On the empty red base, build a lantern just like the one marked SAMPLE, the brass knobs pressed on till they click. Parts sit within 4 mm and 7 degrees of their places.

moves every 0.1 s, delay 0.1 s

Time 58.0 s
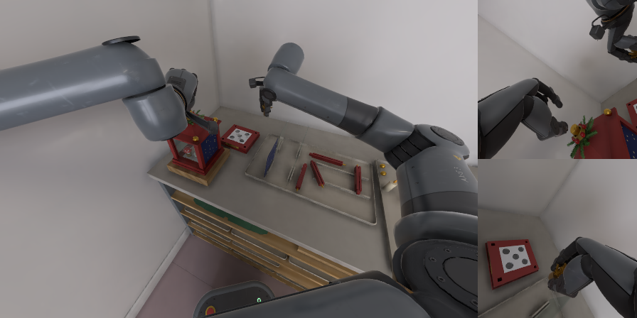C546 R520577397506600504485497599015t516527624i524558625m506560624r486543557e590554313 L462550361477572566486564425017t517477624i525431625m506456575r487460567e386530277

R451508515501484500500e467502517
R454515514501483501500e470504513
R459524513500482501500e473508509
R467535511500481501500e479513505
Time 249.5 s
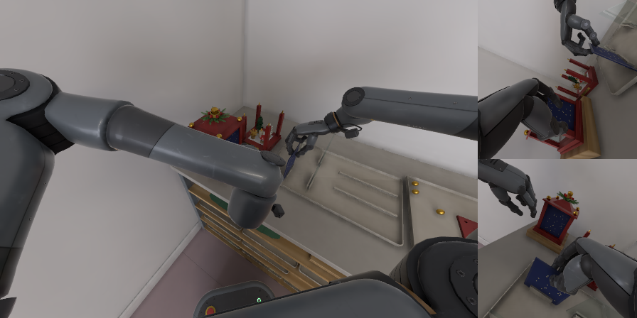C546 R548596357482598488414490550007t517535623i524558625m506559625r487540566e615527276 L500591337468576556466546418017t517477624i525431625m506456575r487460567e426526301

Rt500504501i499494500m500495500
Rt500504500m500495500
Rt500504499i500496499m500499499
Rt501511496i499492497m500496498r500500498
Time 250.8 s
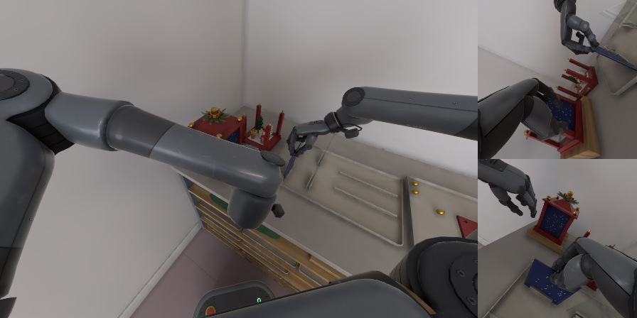C546 R548596357482598488414490550000t517539623i524553625m506552623r487540560e615527276 L500591337468576556466546418017t517477624i525431625m506456575r487460567e426526301

R500481500
R500474499500504500500
R500470499499508500500
R499464500500512500500t503521491m500492496r500502499
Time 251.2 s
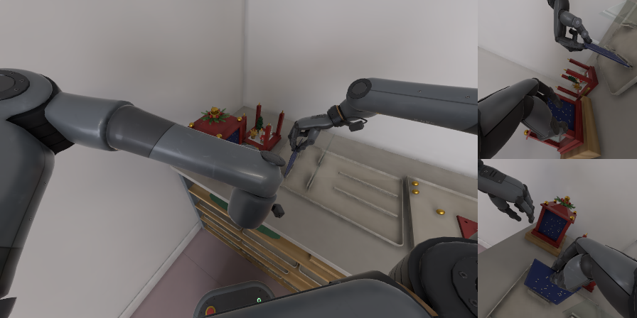C546 R548589357482598488415490552000t517539623i524553625m506552624r487541557e615525274 L500591337468576556466546418017t517477624i525431625m506456575r487460567e426526301

R500461501500516500500
R499461504500518500500
R498463507500518500500
R498467510500518500500
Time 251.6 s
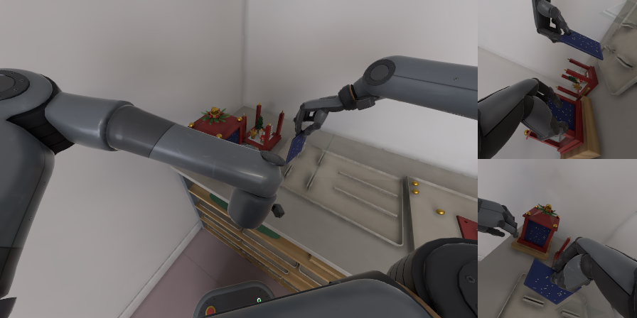C546 R547573358479598493429490570000t517539623i524553625m506552624r486543556e616523267 L500591337468576556466546418017t517477624i525431625m506456575r487460567e426526302

R497470513500518500500
R496473517500518500500
R495476520500518500500
R494479524500518500500
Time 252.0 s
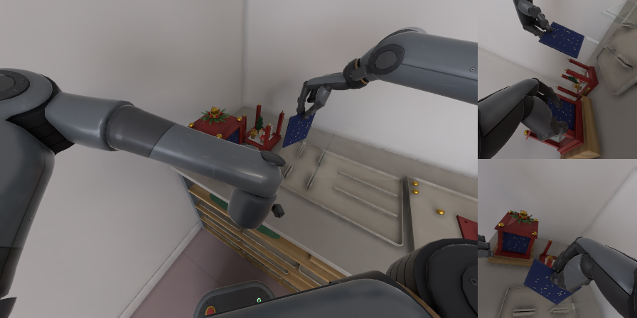C546 R546560364478598498450490586000t517539623i524553625m506552624r486543556e616523267 L500591337468576556466546418017t517477624i525431625m506456575r487460567e426526302

R493482526500518500500e493497522
R492486530500518500500e490495526
R492488533501518500500
R491493537501519499500
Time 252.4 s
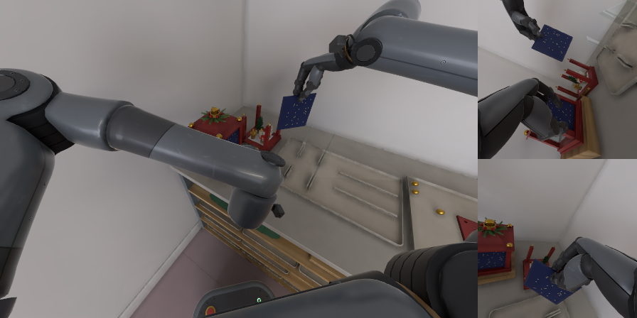C546 R543551375478598504475491596000t517539623i524553625m506552624r486543556e613521277 L500591337468576556466546418017t517477624i525431625m506456575r487460567e426526302

R491495540500519499500
R490497541500518500500
R490497541500518500500
R490497542500518500500e470497535
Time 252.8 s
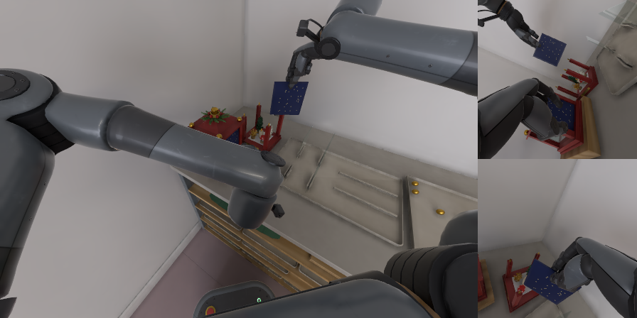C546 R539548392481598510502491600000t517539623i524553625m506552624r486543556e605521292 L500591337468576556466546418017t517477624i525431625m506456575r487460567e426526301

R490497542501518500500
R490498541501519499500
R491501539500519499500
R492508532500518500500
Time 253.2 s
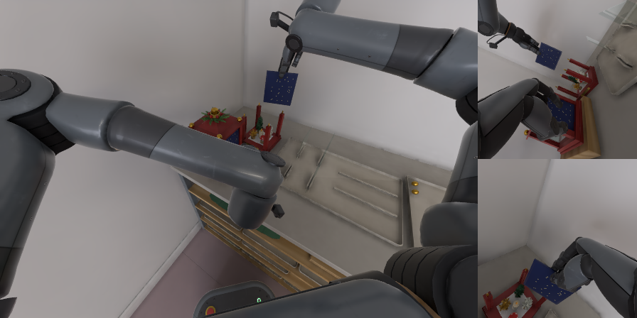C546 R535547411485598515529490595000t517539623i524553625m506552624r486543556e590520307 L500591337468576556466546418017t517477624i525431625m506456575r487460567e426526302

R494517522501516500500
R498521511501512499500
R500518504500508499500e492503504
R501511501500504500500
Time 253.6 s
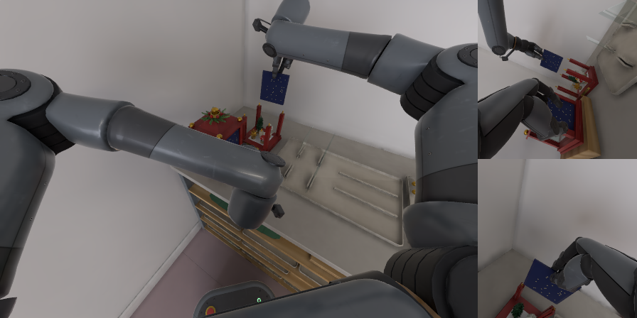C546 R533552421489598518550490586000t517539623i524553625m506552624r486543556e578523315 L500591337468576556466546418017t517477624i525431625m506456575r487460567e426526301

Ri499485494m500493497
hold
R500500499
hold
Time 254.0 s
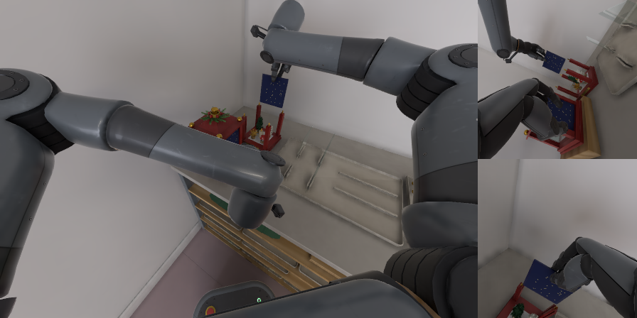C546 R533555421489598519553490584000t517539623i524552625m506552624r486543556e577523316 L500591337468576556466546418017t517477624i525431625m506456575r487460567e426526301

hold
hold
R499502497502502501500
R499504494504503503500
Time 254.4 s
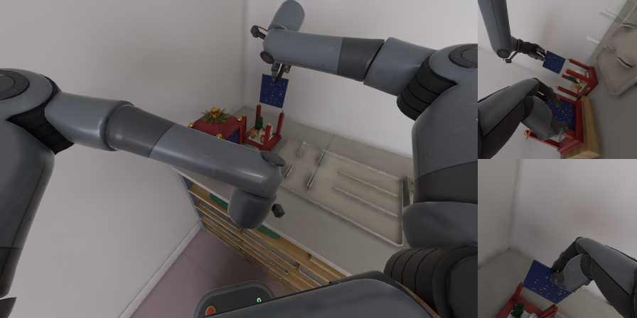C546 R533555421489598519554490584000t517539623i524552625m506552624r486543556e577523316 L500591337468576556466546418017t517477624i525431625m506456575r487460567e426526301

R501507494504502504500
R503509495504501505500
R502508497
R500505499
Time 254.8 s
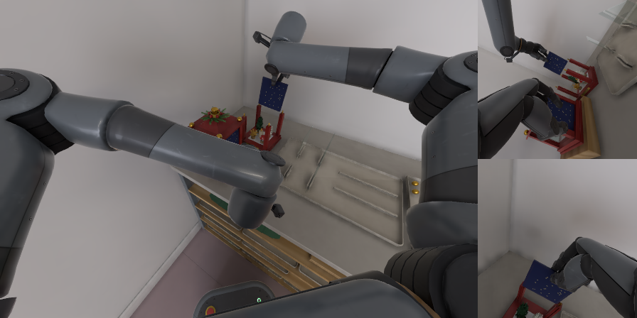C546 R533559419484595525557488582000t517539623i524552625m506552624r486543556e582524314 L500591337468576556466546418017t517477624i525431625m506456575r487460567e426526302

R499504500
R500504499
R502502498
R504500497
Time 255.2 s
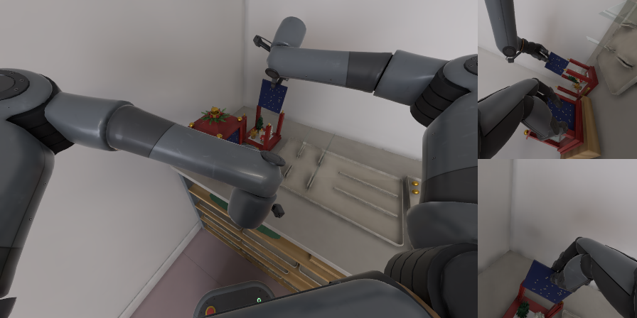C546 R533560419484595525557488582000t517539623i524552625m506552624r486543556e584525314 L500591337468576556466546418017t517477624i525431625m506456575r487460567e426526301

R504500498500499500500
R502500500500498500500
R501500501500498500500
R501499501500498500500
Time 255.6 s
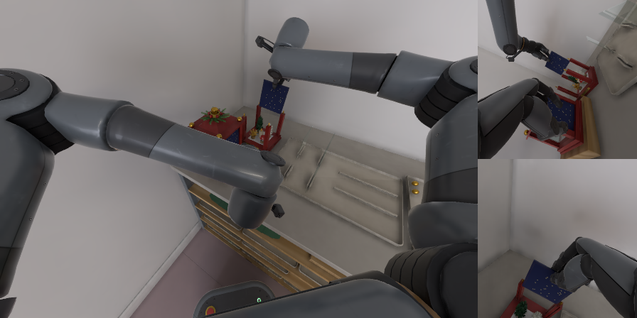C546 R534561419483595525555488583000t517539623i524552625m506553624r486543556e585525313 L500591337468576556466546418017t517477624i525431625m506456575r487460567e426526301

R501499501500498500500
hold
R502500499500501500500
R502500498499503500500
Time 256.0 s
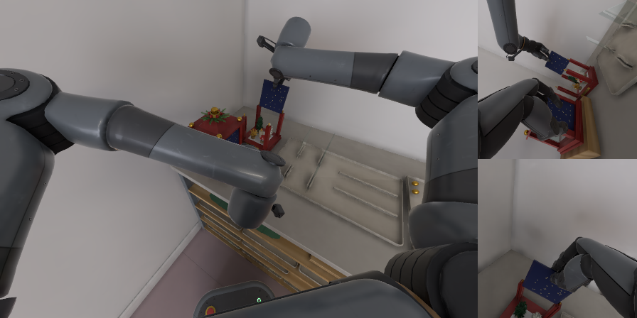C546 R535560419483595525553488584000t517539623i524552625m506552624r486543556e585525313 L500591337468576556466546418017t517477624i525431625m506456575r487460567e426526301

R502500498499504499500
R501500499500504499500
R499501501499503498500
R496501502497501496500
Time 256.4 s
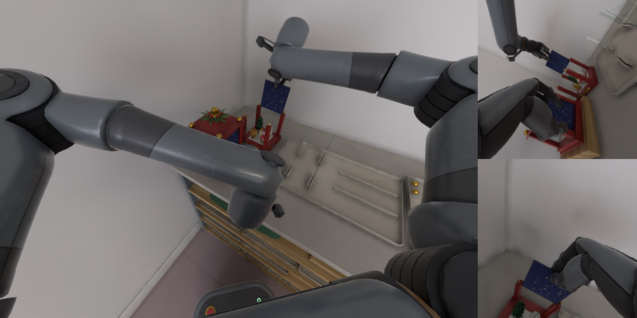C546 R536561418485596525558488581000t517539623i524552625m506553624r486543556e585525313 L500591337468576556466546418017t517477624i525431625m506456575r487460567e426526302

R494502503497501495500
R495502503497501496500
R497500502
hold
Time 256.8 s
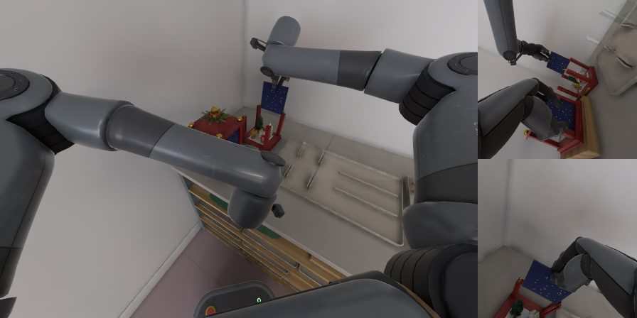C546 R534562420491598520558488580000t517539623i524552625m506553624r486543556e580525316 L500591337468576556466546418017t517477624i525431625m506456575r487460567e426526301

hold
hold
hold
R500500500500501500500
R500500501500502500500
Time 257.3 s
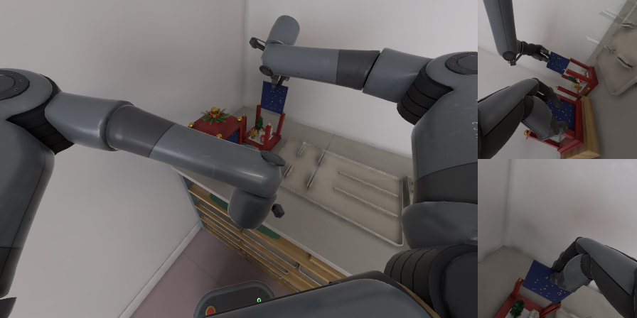C546 R534561420491598520558488580000t517539623i524552625m506553624r486543556e579525316 L500591337468576556466546418017t517477624i525431625m506456575r487460567e426526301

R499500502
R497500503
R497500502500501500500t505521491
R499500501500502500500
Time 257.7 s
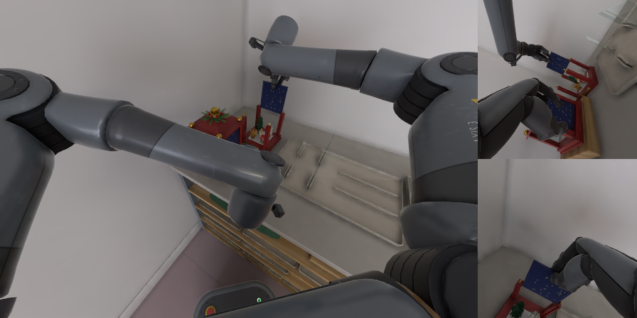C546 R533562421492598520560488579000t517539623i524552625m506553624r486543556e578525317 L500591337468576556466546418017t517477624i525431625m506456575r487460567e426526301

R501499501500503500500
R501499501500503500500
R500500501500502500500
R499500500500502500500
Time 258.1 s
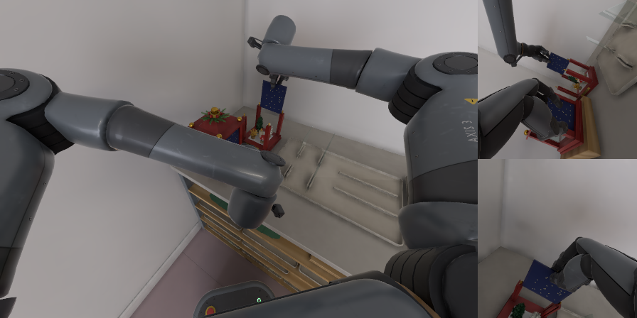C546 R533562421492598521563489577000t517539623i524552625m506552624r486543556e576525317 L500591337468576556466546418017t517477624i525431625m506456575r487460567e426526301

R499501499500500500500
R499502498500497500500
hold
hold
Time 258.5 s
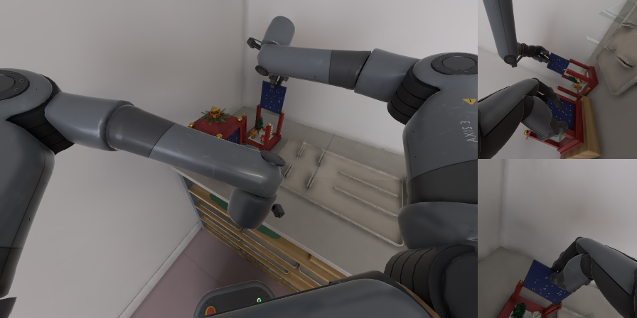C546 R533562421492598521562489577000t517539623i524552625m506552624r486543556e576526317 L500591337468576556466546418017t517477624i525431625m506456575r487460567e426526301

hold
R500505501500498500500e502499499
R501511501500496500500e504501499
R501517500e505506499
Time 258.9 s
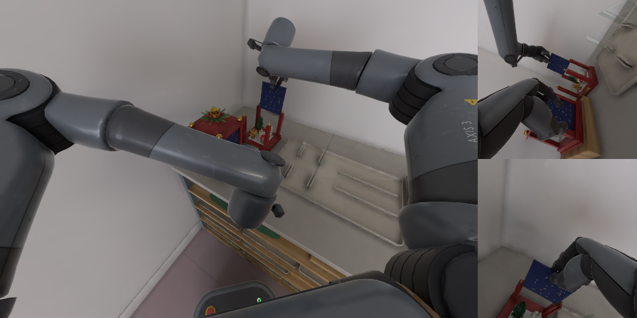C546 R533563421492598520561489579000t517539623i524552625m506552624r486543556e577526317 L500591337468576556466546418017t517477624i525431625m506456575r487460567e426526301

R501522500501499500500e504507500
R500526500
R500529500500500500500
R500531500
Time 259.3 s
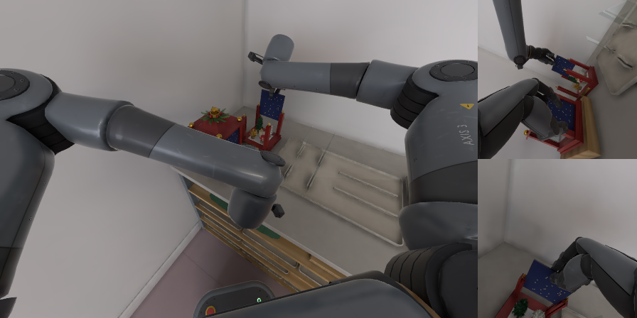C546 R533572421492597521559488580000t517539623i524552625m506552624r486543556e578528317 L500591337468576556466546418017t517477624i525431625m506456575r487460567e426526301

R500531500
R500526499
R500521499
R500515499
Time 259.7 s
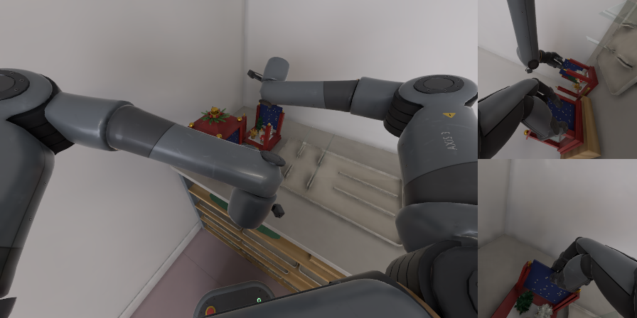C546 R533585421492598521559488580000t517539623i524552625m506552624r486543556e579534318 L500591337468576556466546418017t517477624i525431625m506456575r487460567e426526301

R499510500
R499505500
hold
hold
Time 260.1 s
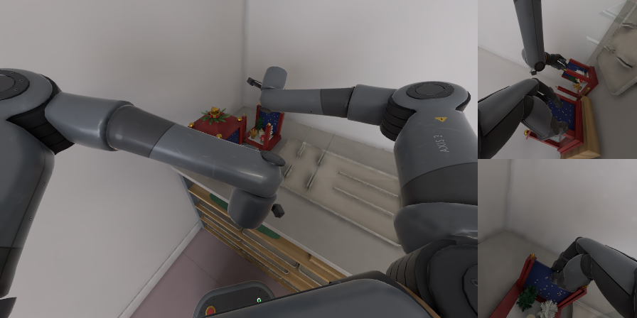C546 R533590421492598521559488580000t517539623i524552625m506552624r486543556e579536319 L500591337468576556466546418017t517477624i525431625m506456575r487460567e426526301

R500501499t502516494i499489495m500495497
R500502500t501505498i500496498m500498499
R501502500t500499500i500501500m500501500
Rt500499500i500501500m500501500e499496500
Rt500499500i500502500m500502500
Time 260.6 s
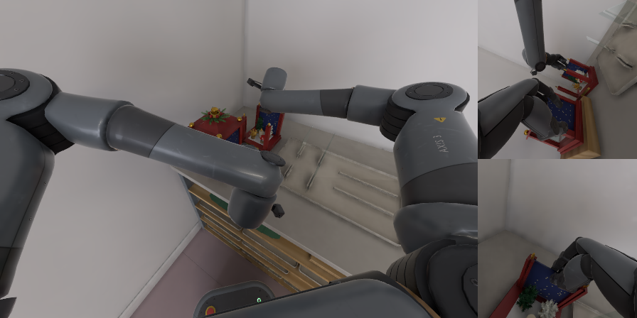C546 R533591421492597521559488580000t517537623i524553625m506553624r486543556e579536319 L500591337468576556466546418017t517477624i525431625m506456575r487460567e426526302

Rt500498500i500502500m500503500
Rt500494500i501508500m500507500r500499502
R500500500t500493500i501509500m500507500r500499505
Rt500496500i501507499r500499505
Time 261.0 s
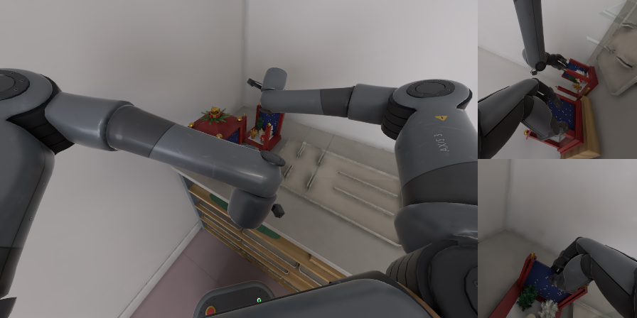C546 R533591421492597521559488580005t517535623i524556625m506557624r486543556e579535319 L500591337468576556466546418017t517477624i525431625m506456575r487460567e426526301

Rt500499500r500499505
R500498500t500501500i500500499r500499505
R500490500i500499500r500499504
R500480500500499500500t500497500i500503500m500504500r500499504
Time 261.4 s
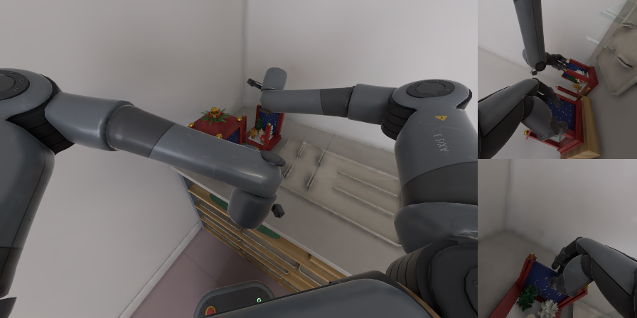C546 R533591421492597521559488580015t517531623i525563624m506562624r487541563e579535319 L500591337468576556466546418017t517477624i525431625m506456575r487460567e426526301

R499476499500496499500
R500476499500493498500m500504500
R503479497500488496500
R505481495501484495500
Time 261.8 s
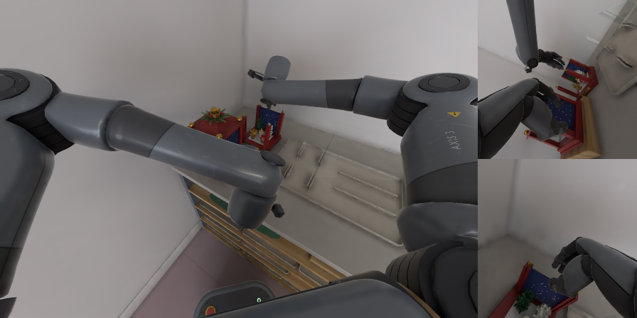C546 R533582421492598520554487583021t517528623i525565624m506565624r487540567e580532317 L500591337468576556466546418017t517477624i525431625m506456575r487460567e426526302

R509486491501482495500
R512492487500482495500
R514498484500482495500e524493481
R515501483500482496500
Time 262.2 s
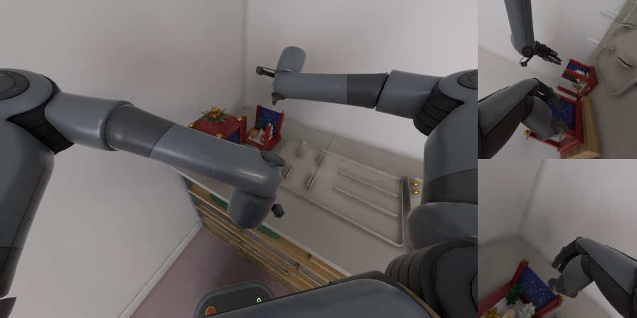C546 R537576417495598519530483594022t517528623i525566624m506566624r487540567e588529312 L500591337468576556466546418017t517477624i525431625m506456575r487460567e426526302

R516502483500482496500
R517503482500482495500
R517503482500482495500
R516502482500482495500
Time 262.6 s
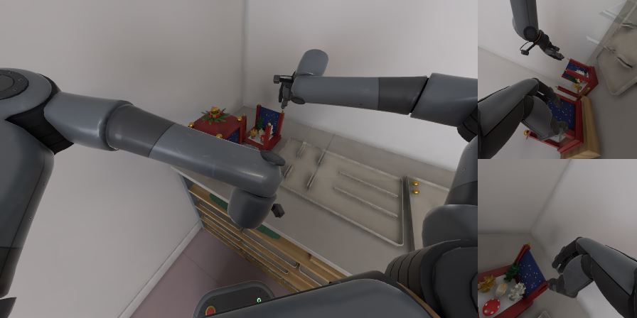C546 R544577410497598518502482598022t517528623i525566624m506566624r487540567e599527303 L500590337468576556466546418017t517477624i525431625m506456575r487460567e426526301

R516502482500482495500
R517503481500482495500
R517503481500482496500
R516503482500481495500
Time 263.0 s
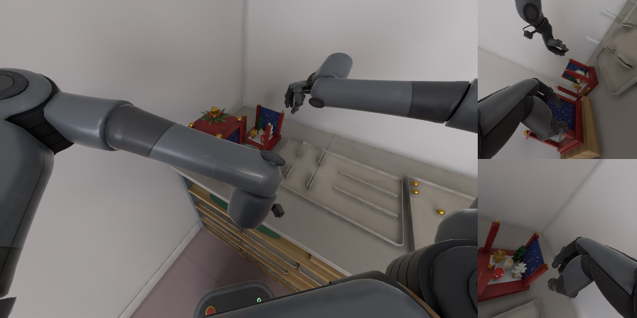C546 R551578402500598518474482595022t517528623i525566624m506566624r487540567e606526293 L500590337468576556466546418017t517477624i525431625m506456575r487460567e426526301

R516503482500481495500
R516503482500482495500
R516503482500482495500
R516503482500481495500
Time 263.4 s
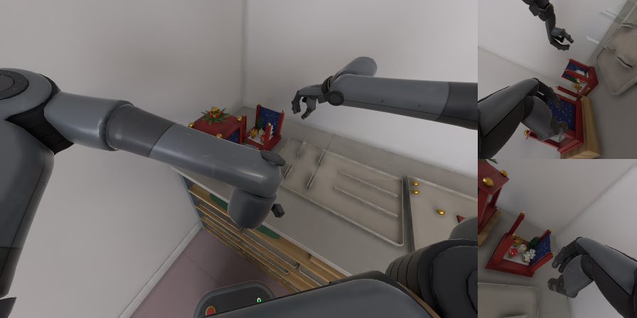C546 R559579394502598519448485584022t517528623i525566624m506566624r487540567e611526285 L500590337468576556466546418017t517477624i525431625m506456575r487460567e426526301

R515506484500482494500
R513509487500482494500
R509514490500482495500
R506518493500483495500
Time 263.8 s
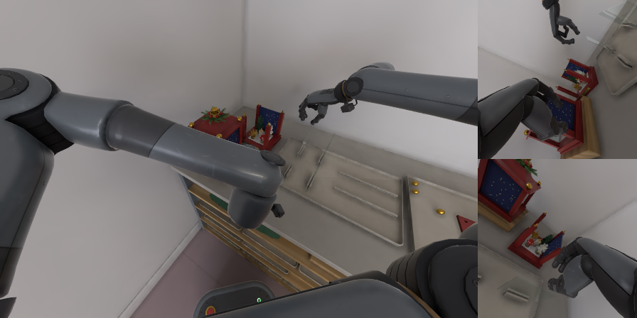C546 R565582387504598520426489566022t517528623i525566624m506566624r487540567e613525280 L500590337468576556466546418017t517477624i525431625m506456575r487460567e426526302

R503516496500486496500
R501513499500490497500
R499507500
R500502500500498500500
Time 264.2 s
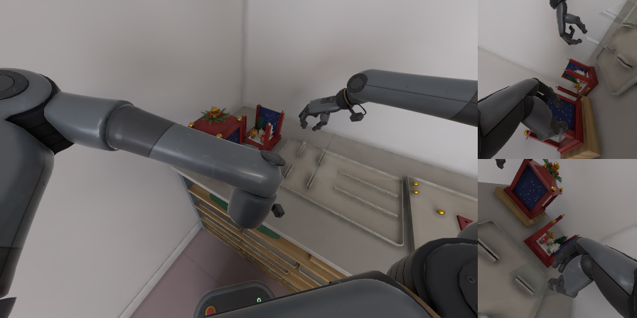C546 R567589385506597522413494549022t517528623i525566624m506566624r487540567e613526282 L500590337468576556466546418017t517477624i525431625m506456575r487460567e426526301

hold
hold
hold
R501509500499500499500e498498503
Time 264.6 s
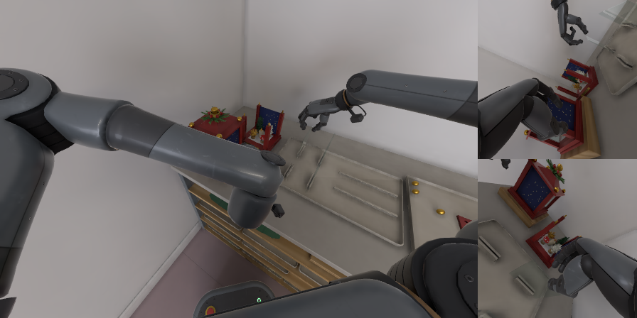C546 R567589385505597522412494548022t517528623i525566624m506566624r487540567e613527282 L500590337468576556466546418017t517477624i525431625m506456575r487460567e426526301

R501516499499499499500t500503500i500499500m500498500
R500516500t500502500i500501500m500499500
R500513500t501509498i500497500m500496499r500500498
R500507499t500502500m500497500r500499500
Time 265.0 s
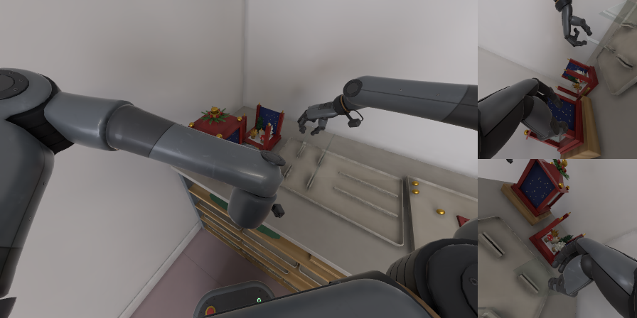C546 R567594385506598521412495547019t517529623i525565624m506565624r487540567e612527283 L500590337468576556466546418017t517477624i525431625m506456575r487460567e426526301

R500502499t500505499i500498500m500497500r500500499
R500500500t499498501m500500501r500500501
Rt500501500m500499500
Rt501507498i500496499m500496498r500500499
Rt500502500i500497500m500495500r500500501
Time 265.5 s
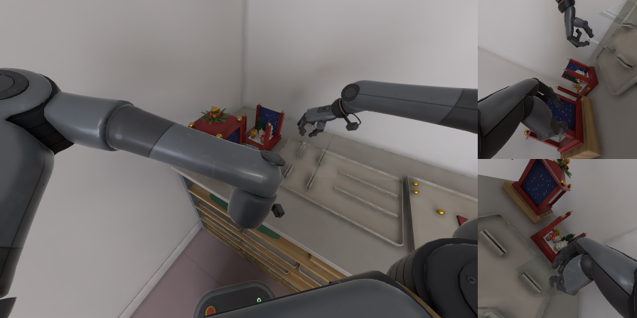C546 R567597385506598521412495547013t517533623i525563624m506562624r487540566e612527284 L500590337468576556466546418017t517477624i525431625m506456575r487460567e426526302

Rt500502501
Ri500498501m500497501r500500501
Rt500502501i500497501m500496501
Rt500504500i500496500m500495500
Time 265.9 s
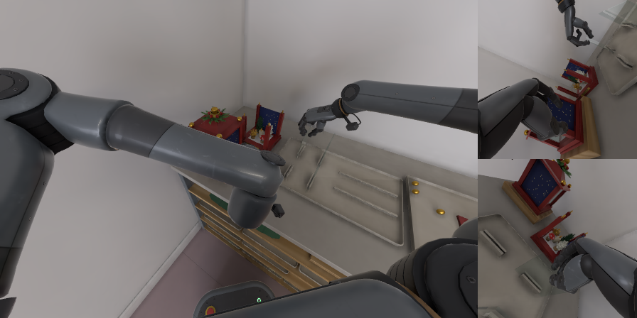C546 R567597385506598521412495547006t517536623i525560624m506558624r487540567e612527284 L500590337468576556466546418017t517477624i525431625m506456575r487460567e426526301

Rt500505500i499495500m500495500
Rt500505500i499494500
Rt500499500m500499500
Rt501507498i500497499m500496498r500500499
